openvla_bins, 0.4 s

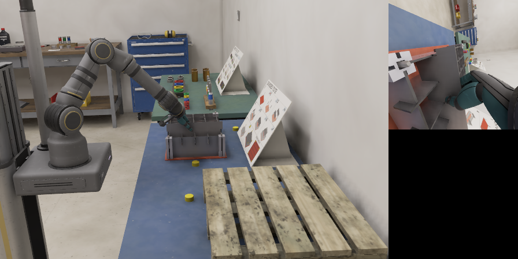R -16 -3 1730, 58 73 36, -13 -36 92, 0, tips 13 34 104, 20 45 105, 6 44 105. Base. Camera 1444, -3 -95 -32

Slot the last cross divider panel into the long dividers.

128 135 130 128 128 128 0 128 128 128 128 128 128 128 128 128 128 128 128
